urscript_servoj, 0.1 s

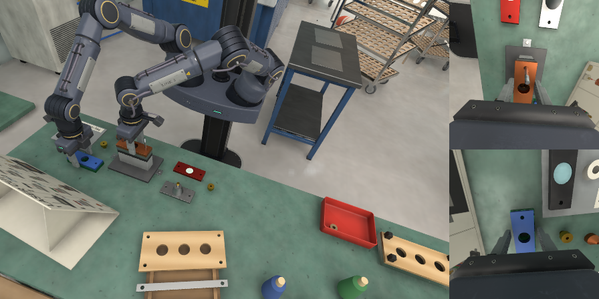R joints 11 58 0 68 -25 54 -86, 592 -301 826, -1 0 -100, -100 1 1, 56. L joints -29 70 13 59 -31 68 -39, 523 -123 904, 0 1 -100, 100 0 0, 42. Torso joints 535. Base. Camera 1032 253 1576, -68 -10 -73, -30 94 16
servoj([0.1968, 1.0049, 0.0039, 1.1783, -0.4353, 0.9397, -1.4944]) # right
rq_move(125) # right
servoj([-0.5011, 1.2133, 0.2231, 1.0325, -0.5433, 1.1802, -0.6850]) # left
rq_move(158) # left
set_torso([0.535])
set_base([0.000, 0.000, 0.0000])

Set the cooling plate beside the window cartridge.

servoj([0.1969, 1.0040, 0.0044, 1.1785, -0.4351, 0.9400, -1.4945]) # right
servoj([-0.5014, 1.2108, 0.2244, 1.0309, -0.5418, 1.1848, -0.6866]) # left
rq_move(252) # left
set_base([0.000, 0.000, 0.0001])
